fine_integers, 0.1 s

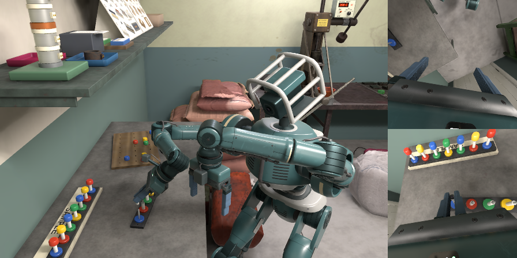R 538 -259 108, 53 -48 -70, -65 -76 2, 11. L 493 43 232, 0 0 -100, 0 100 0, 110. Base. Camera 1004 509 752, -64 -66 -40, -72 70 0
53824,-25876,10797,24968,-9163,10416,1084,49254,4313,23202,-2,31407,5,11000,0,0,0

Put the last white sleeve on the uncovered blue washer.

54043,-25578,10114,24999,-9152,10460,789,49239,4287,23199,-2,31412,3,11000,0,-7,1
